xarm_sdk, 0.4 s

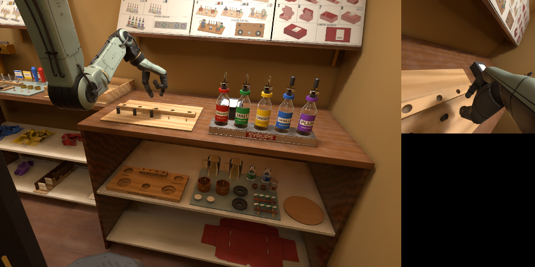R 525 212 130, 5 -2 -100, 94 -33 6, 13, tips 20 33 149, 21 79 151, 8 52 89, -13 48 79. Base. Camera -76 -617 439, 66 60 -45, 69 -72 4
arm.set_servo_cartesian([525.3, 211.6, 129.7, 176.7, 0.0, 70.6])
arm.set_gripper_position(96)
arm.move_thumb(19.6, 33.3, 148.8)
arm.move_index(20.6, 78.5, 150.6)
arm.move_middle(7.9, 52.5, 89.4)
arm.move_ring(-13.4, 48.0, 79.3)
base.move(0.0, 0.0, 0.0)

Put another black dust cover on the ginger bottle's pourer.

arm.set_servo_cartesian([507.6, 233.1, 67.1, 177.3, -0.2, 70.8])
arm.set_gripper_position(98)
arm.move_thumb(19.8, 33.3, 148.8)
arm.move_index(20.5, 78.9, 150.6)
arm.move_middle(8.3, 52.6, 88.7)
arm.move_ring(-13.4, 48.0, 79.4)
base.move(0.2, 0.0, 0.0)
